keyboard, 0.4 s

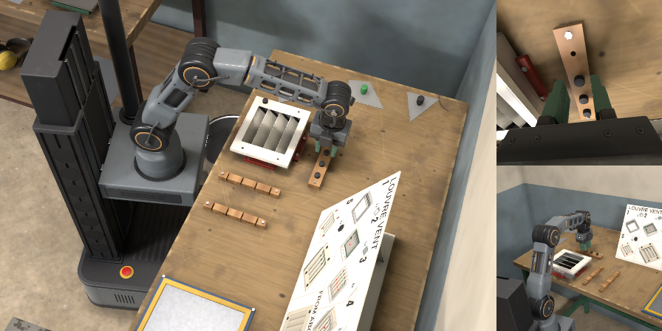R 222 1336 1008, 0 100 0, 93 0 -37, 32. Base. Camera 1386, 1 82 58, 100 -1 0

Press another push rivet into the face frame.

> f15
